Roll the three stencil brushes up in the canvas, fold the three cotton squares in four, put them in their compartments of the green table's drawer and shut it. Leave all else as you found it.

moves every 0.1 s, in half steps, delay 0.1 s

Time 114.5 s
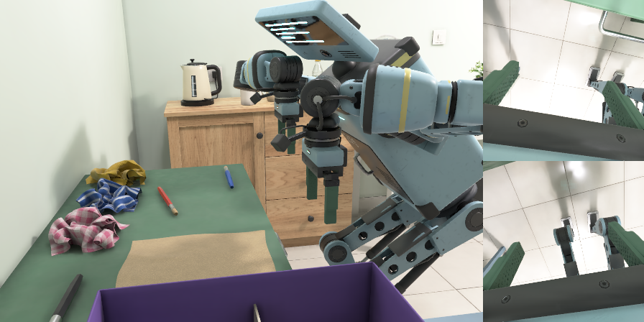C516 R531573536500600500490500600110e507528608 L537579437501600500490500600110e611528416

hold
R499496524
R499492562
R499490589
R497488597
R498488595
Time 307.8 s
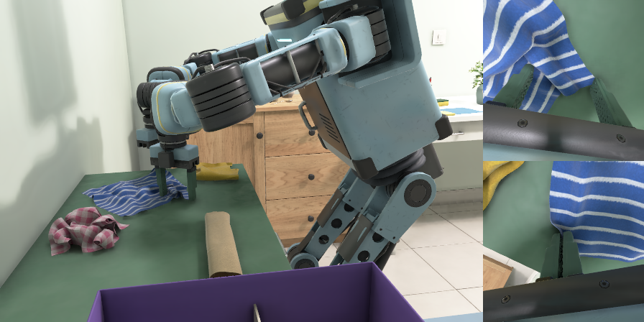C516 R441587533500600500442500419002e468520604 L459591493500600500590500457074e492521424

L492504503
L492504503500500500508
L492504503
L492504503500500502508
L492504503
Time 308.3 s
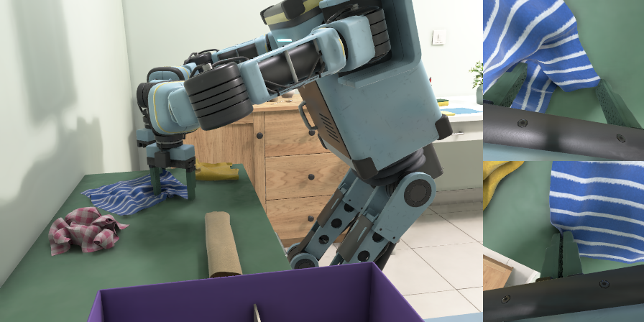C516 R441587533500600500442500419002e468520604 L457591494500600500590500457096e491520426

L492504503500500500500
L494504503500500500497
L498504502500500500490
hold
L500504498500500500509
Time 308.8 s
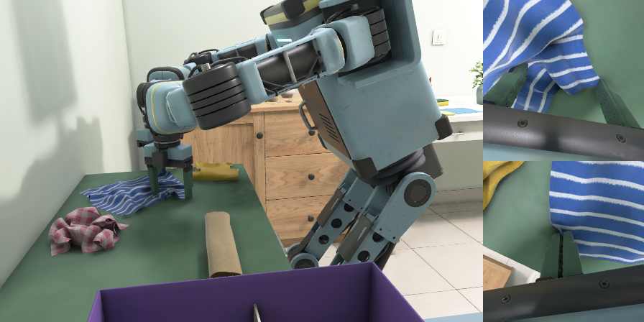C516 R441587533500600500442500419002e468520604 L455591494500600500590500457088e490521427

hold
hold
hold
L502484498
L502468498500500500490
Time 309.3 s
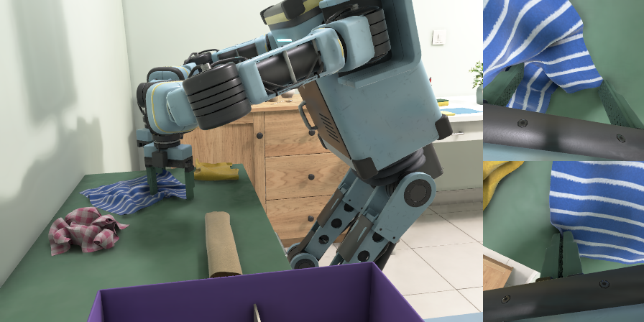C516 R441587533500600500442500419002e468520604 L456590494501600500590499457097e490520427

L506472501500506502485
L514488499500512500476
L516498498500514500500
L516500498500516500483
L518500498500516500500
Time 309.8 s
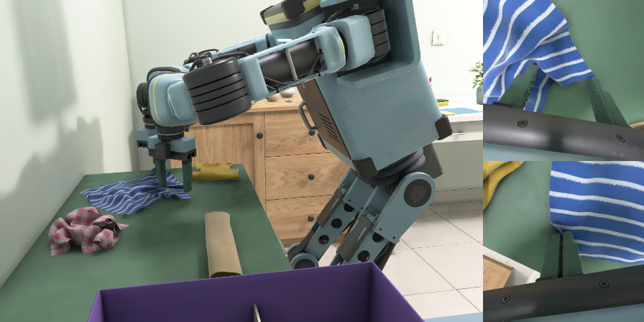C516 R441587533500600500442500419002e468520604 L458586494500600500586500449060e490518425

L518498500500514500483
L516498500500514500500
L516502500500514500500
L510516499500510500500
L504530498
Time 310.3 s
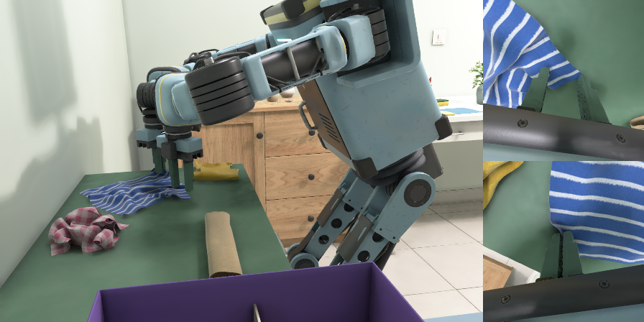C516 R441587533500600500442500419002e468520604 L463586494500600500578500438036e492518423

L500526500
L498514500
L500506500
L500506500
hold
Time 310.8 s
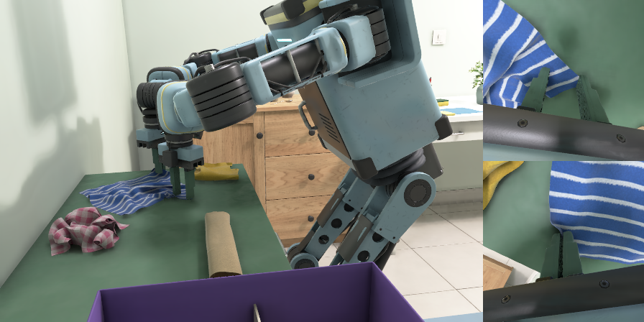C516 R441587533500600500442500419002e468520604 L463591494500600500578500437036e492521423

hold
L500504500500500500495
hold
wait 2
L500504500500500500495
hold
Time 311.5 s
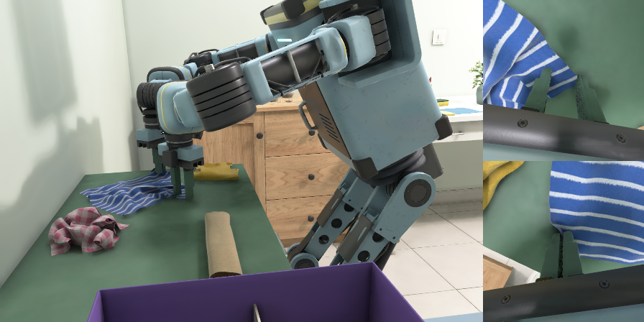C516 R441587533500600500442500419002e468520604 L463591494500600500578500437027e492521424

L500504500500500500495
hold
L500504500500500500496
hold
L500504500500498500495
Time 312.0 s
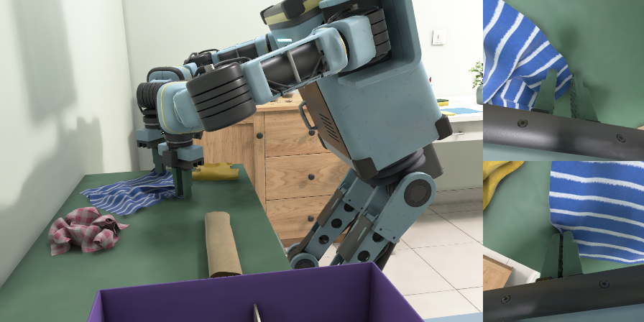C516 R441587533500600500442500419002e468520604 L463591494500600500578500437018e492521424

hold
hold
L500504500500500500496
hold
L500504500500500500497
